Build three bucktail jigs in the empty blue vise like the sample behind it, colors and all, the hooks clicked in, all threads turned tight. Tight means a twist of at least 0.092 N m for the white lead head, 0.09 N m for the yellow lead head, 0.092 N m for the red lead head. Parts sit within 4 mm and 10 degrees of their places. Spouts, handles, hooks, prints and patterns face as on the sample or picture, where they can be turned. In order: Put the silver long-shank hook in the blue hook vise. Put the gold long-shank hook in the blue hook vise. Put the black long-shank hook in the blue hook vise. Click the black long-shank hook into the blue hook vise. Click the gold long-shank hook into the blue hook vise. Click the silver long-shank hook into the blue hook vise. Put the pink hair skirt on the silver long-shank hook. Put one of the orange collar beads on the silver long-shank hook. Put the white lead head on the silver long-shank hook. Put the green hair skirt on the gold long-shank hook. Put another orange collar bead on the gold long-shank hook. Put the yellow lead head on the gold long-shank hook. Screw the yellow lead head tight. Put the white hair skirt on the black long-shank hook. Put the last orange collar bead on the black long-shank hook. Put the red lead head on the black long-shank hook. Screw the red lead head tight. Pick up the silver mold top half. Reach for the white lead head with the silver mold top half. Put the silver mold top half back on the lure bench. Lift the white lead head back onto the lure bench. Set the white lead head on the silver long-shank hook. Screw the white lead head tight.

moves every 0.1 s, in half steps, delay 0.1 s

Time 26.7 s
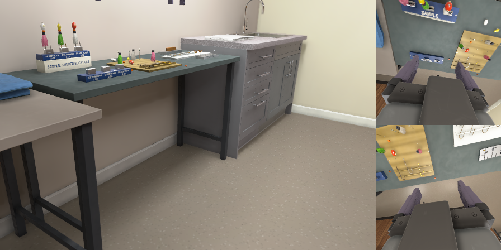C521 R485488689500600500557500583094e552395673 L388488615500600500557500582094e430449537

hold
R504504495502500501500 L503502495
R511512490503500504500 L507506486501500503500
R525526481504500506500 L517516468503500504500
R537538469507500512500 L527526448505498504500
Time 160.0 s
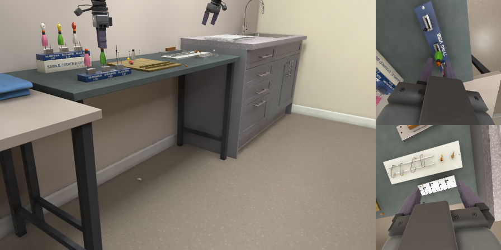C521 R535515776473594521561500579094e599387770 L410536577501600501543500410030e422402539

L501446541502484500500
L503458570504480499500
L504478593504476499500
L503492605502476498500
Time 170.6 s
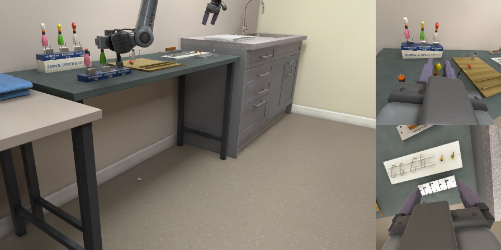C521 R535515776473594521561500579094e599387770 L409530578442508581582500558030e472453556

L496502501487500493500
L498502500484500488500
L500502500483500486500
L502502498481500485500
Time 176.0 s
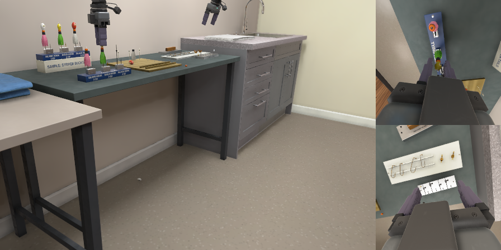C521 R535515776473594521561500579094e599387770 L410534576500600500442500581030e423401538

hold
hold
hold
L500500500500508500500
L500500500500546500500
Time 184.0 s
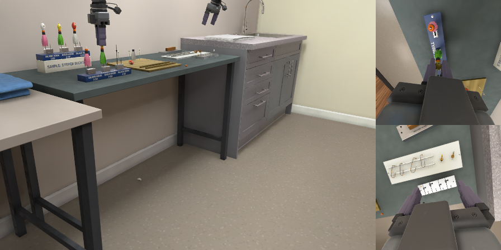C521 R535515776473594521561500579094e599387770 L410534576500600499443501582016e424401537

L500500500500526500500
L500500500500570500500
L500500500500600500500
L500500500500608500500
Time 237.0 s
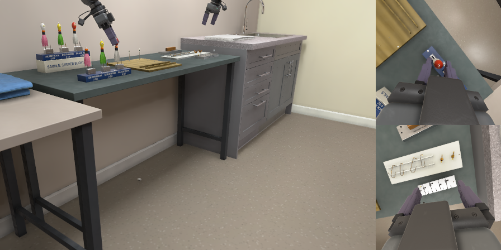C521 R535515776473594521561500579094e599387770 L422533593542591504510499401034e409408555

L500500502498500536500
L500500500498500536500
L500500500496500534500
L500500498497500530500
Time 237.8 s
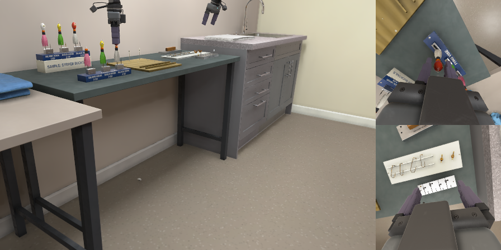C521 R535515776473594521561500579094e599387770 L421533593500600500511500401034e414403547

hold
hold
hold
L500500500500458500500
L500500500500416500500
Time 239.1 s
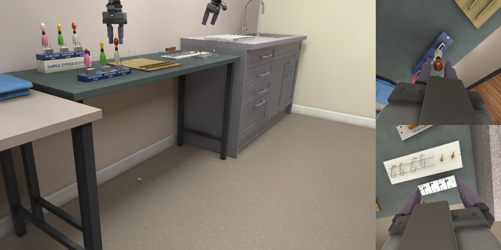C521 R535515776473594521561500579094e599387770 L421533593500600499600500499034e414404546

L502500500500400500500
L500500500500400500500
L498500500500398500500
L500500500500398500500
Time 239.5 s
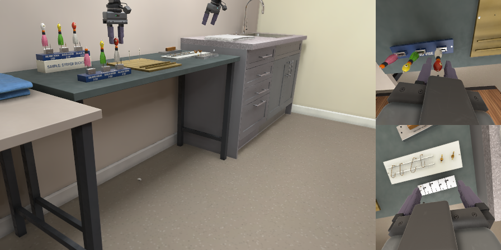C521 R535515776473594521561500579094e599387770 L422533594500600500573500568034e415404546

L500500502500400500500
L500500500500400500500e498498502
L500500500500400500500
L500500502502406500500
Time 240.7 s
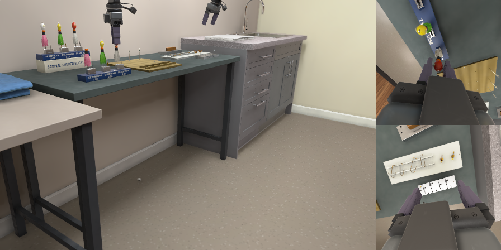C521 R535515776473594521561500579094e599387770 L422533593500600500460500592023e416404545

hold
L500500500500508500500
L500500500500546500500
L500500500500588500500
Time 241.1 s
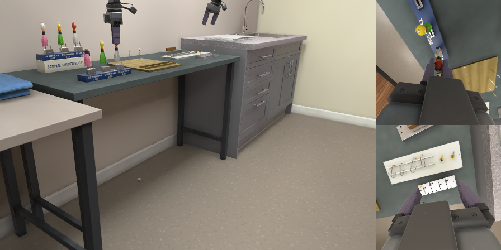C521 R535515776473594521561500579094e599387770 L422533593500600500463500593020e416404545

L500500500500606500500
L500500500500610500500
L500500500500610500500
L500500500500610500500
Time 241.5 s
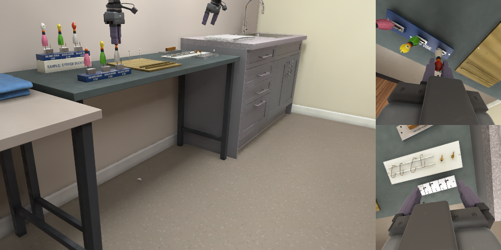C521 R535515776473594521561500579094e599387770 L422533593500600500535500594020e415404546

L500500500500610500500e492496506
L500500500500610500500
L500500502500610500500
L500500500500610500500
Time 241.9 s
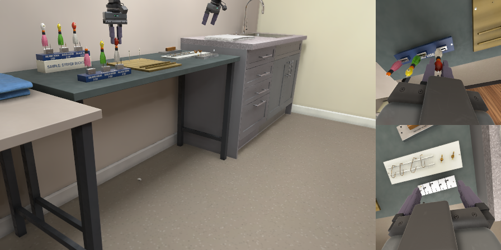C521 R535515776473594521561500579094e598387770 L421533593500600500593500537020e414404547

L500500500500610500500
L500500500500610500500
L500500500500610500500
L500500500500610500500
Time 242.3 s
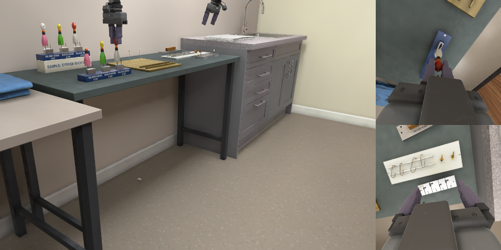C521 R535515776473594521561500579094e598387770 L421533593500600500590500455020e414404547

L500500500500610500500
L500500500500610500500
L500500500500610500500
L500498500500610500500e492496506
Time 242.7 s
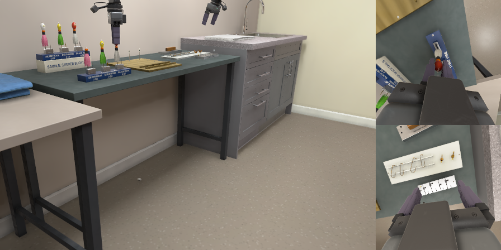C521 R535515776473594521561500579094e598387770 L421533593499600500527500404020e414403547

L500498500500610500500
L500498500500610500500
L500498500500610500500
L500498500500610500500
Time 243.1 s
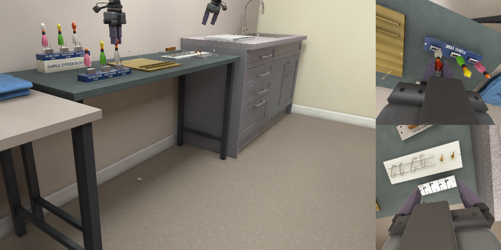C521 R535515776473594521561500579094e599387770 L421533593499600500447500415020e413403548

L500498500500610500500
L500498500500610500500
L500498500500610500500
L500498500500610500500
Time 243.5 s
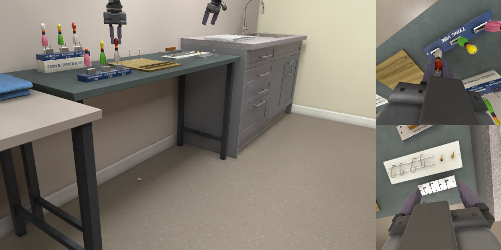C521 R535515776473594521561500579094e599387770 L421534594500600500401500483020e413403548

L500498500500610500500
L500498500500602500500e492494506
L500498500500564500500
hold
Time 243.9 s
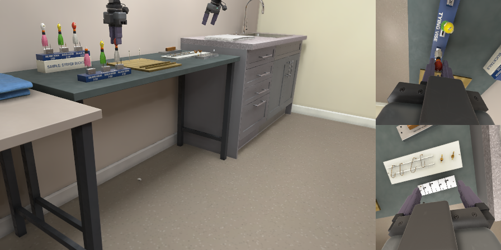C521 R535515776473594521561500579094e599387770 L422534594500600500420500560020e412402549

L500498500500504500500
hold
L500498500500500500511
hold
hold
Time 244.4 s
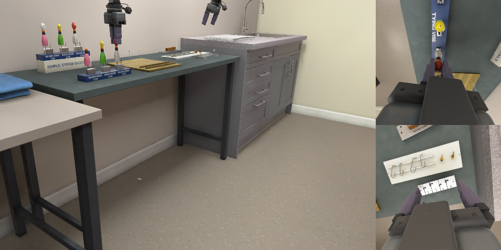C521 R535515776473594521561500579094e599387770 L422534594500600500427500568020e412402549

hold
hold
hold
L500500500500492500500
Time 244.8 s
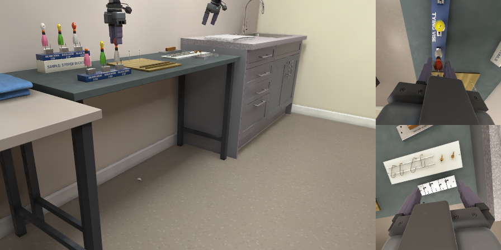C521 R535515776473594521561500579094e599387770 L422533594500600500427500568031e412402549

L500500500500454500500
L500500500500412500500
L500500500500394500500
L500500500500390500500
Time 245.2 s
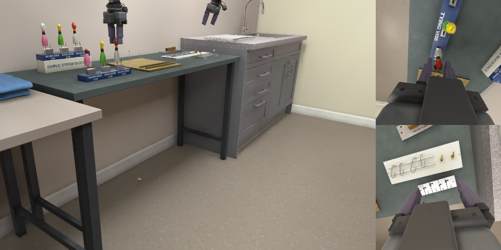C521 R535515776473594521561500579094e599387770 L422533594500600500408500539031e412402548

L500500500500390500500
L500500500500390500500
L498500500500390500500
L500500500500390500500
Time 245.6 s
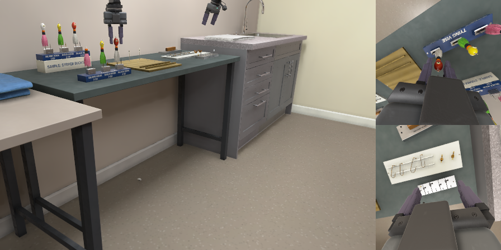C521 R535515776473594521561500579094e599387770 L422533594500600500409500458031e413403548

L500500498500390500500
L500500500500392500500
L500500500500392500500e497500503
L500500500500390500500
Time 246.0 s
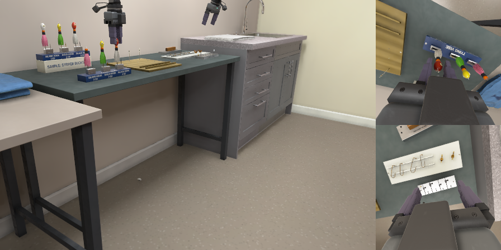C521 R535515776473594521561500579094e599387770 L421533593500600500470500405031e414403547

L500500502500390500500
L500500498498390500500
L500500500498390500500
L500500500500390500500
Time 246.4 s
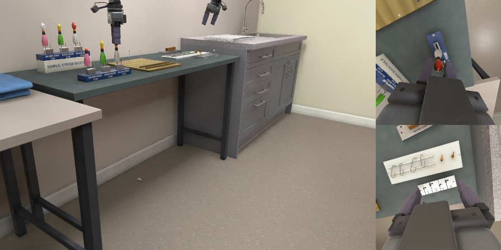C521 R535515776473594521561500579094e599387770 L422533593500600500550500414031e414403547

L500500500500390500500
L500500500500390500500
L500500500500390500500
L500500498500392500500
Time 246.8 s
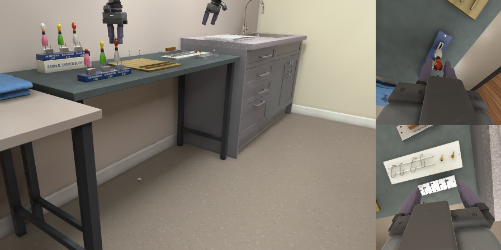C521 R535515776473594521561500579094e599387770 L421533594500600500598500480031e415404546

L500500500500392500500
L500500502500390500500e497500503
L502500500500390500500
L500500500500390500500
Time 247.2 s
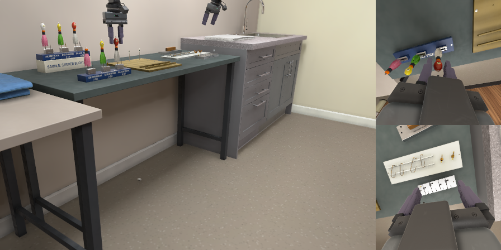C521 R535515776473594521561500579094e599387770 L422533593500600500581500558031e415404546

L500500498500390500500
L498500502500390500500
L500500500500390500500
L502500500500398500500
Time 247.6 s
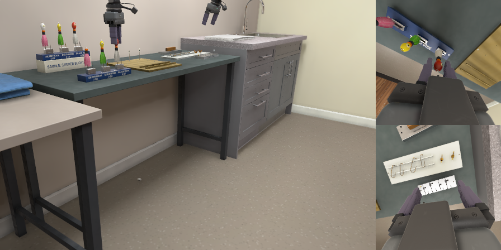C521 R535515776473594521561500579094e599387770 L421533593500600500511500599031e415404546

L500500500500438500500
L500500500500478500500
hold
L500500502500500500469
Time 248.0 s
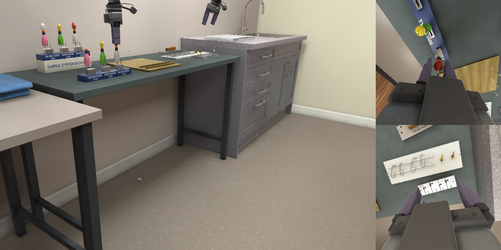C521 R535515776473594521561500579094e599387770 L422533593500600500463500593031e416404545

hold
hold
hold
hold
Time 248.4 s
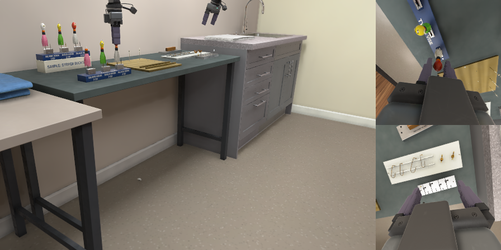C521 R535515776473594521561500579094e599387770 L422533594500600500463500593031e416404545

hold
L500500500500508500500
L500500500500546500500
L500500500500588500500
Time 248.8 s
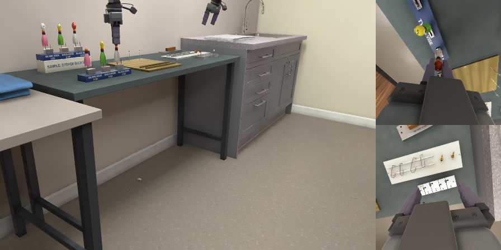C521 R535515776473594521561500579094e599387770 L422533594500600500465500594020e416404545

L500500500500606500500
L500500500500610500500e493496505
L500500500500610500500
L500498500500610500500
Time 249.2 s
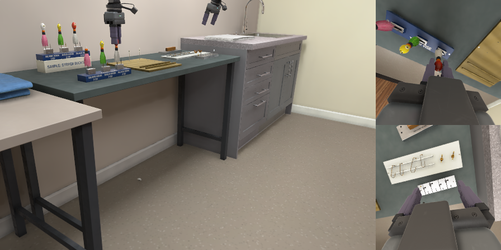C521 R535515776473594521561500579094e599387770 L422533593500600500537500593020e415404546

L500498500500610500500
L500498500500610500500
L500498500500610500500
L500498500500610500500
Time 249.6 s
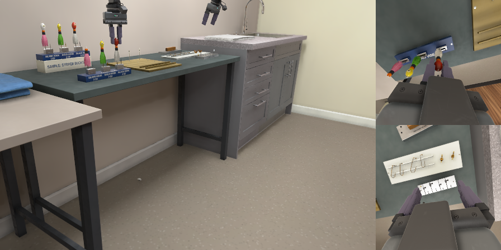C521 R535515776473594521561500579094e599387770 L422533593500600500594500534020e415404546

L500498502500610500500
L500498502500610500500
L500498500500610500500e492494506
L500498500500610500500
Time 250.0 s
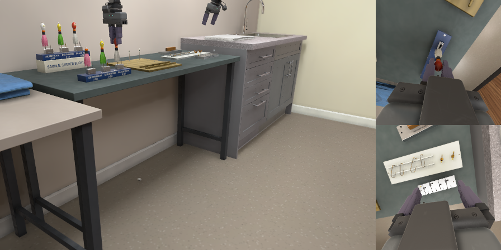C521 R535515776473594521561500579094e599387770 L421534593500600500589500454020e415404546

L500498500500610500500
L500498500500610500500
L500498500500610500500
L500498500500610500500
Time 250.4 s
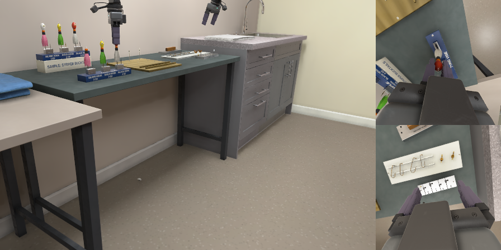C521 R535515776473594521561500579094e599387770 L421534593500600500525500403020e413403547

L500498500500610500500
L500498500500610500500
L500498500500610500500
L500498500500612500500
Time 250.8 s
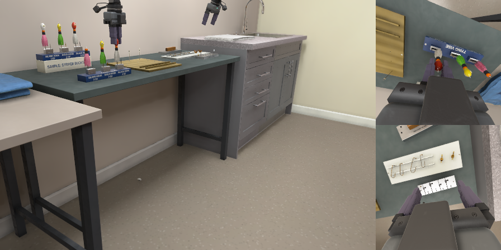C521 R535515776473594521561500579094e599387770 L421534594500600500445500417020e413403547

L500498500500610500500
L500498500500610500500e495496505
L500498500500610500500
L500498500500610500500
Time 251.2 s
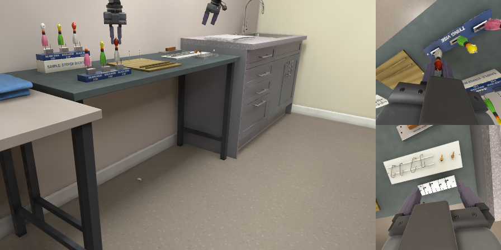C521 R535515776473594521561500579094e599387770 L421534594500600500401500486020e413403548

L500498500500610500500
L500498500500602500500
L500498500500564500500
hold
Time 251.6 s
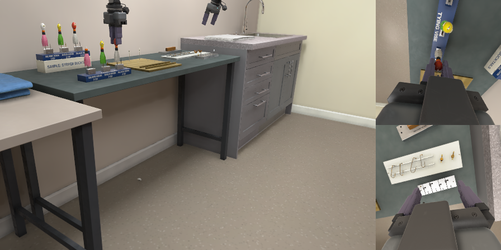C521 R535515776473594521561500579094e599387770 L422534594500600500422500562020e412402548

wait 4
L500496500
hold
hold
L500496500500500500511
hold
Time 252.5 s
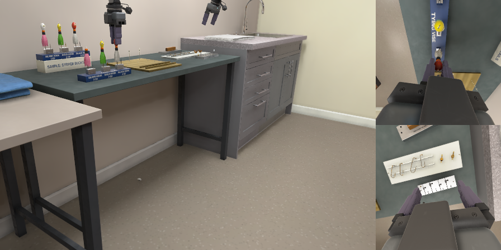C521 R535515776473594521561500579094e599387770 L422534594500600500428500569020e412402548

hold
hold
hold
hold
L498500500500476500500
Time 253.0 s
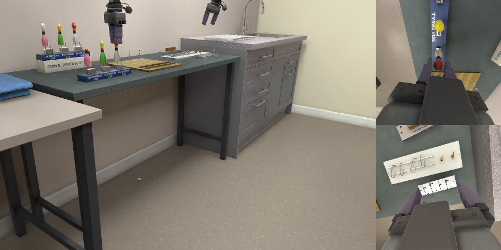C521 R535515776473594521561500579094e599387770 L422533594500600500428500569031e412402548

L498500500500432500500
L500500500500400500500
L502500498500390500500e500498498
L500500500500390500500
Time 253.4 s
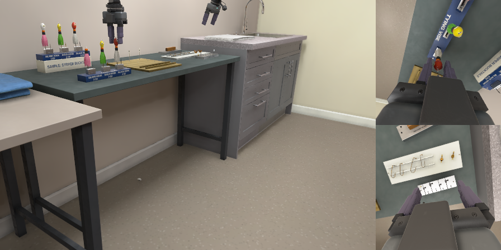C521 R535515776473594521561500579094e599387770 L421533594500600500402500521031e413402548

L498500500500390500500
L500500500500390500500
L500500500500390500500
L500500500500390500500
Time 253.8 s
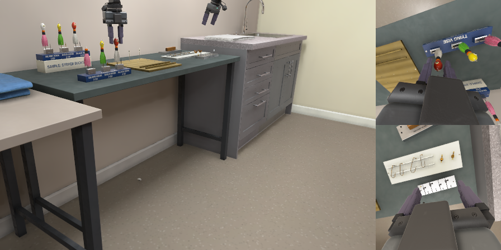C521 R535515776473594521561500579094e599387770 L421533594500600500419500441031e413402547

L500500500500390500500
L500500498500392500500e498498502
L500500500500392500500
L500500502500390500500
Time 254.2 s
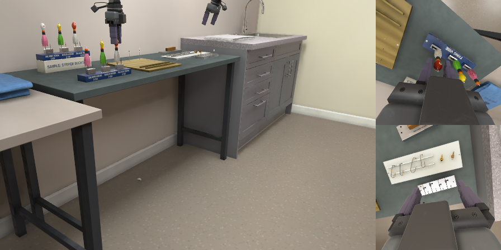C521 R535515776473594521561500579094e599387770 L421533593500600500488500401031e413403547

L502500500500390500500
L500500498498390500500
L500500500498388500500
L500500502500388500500
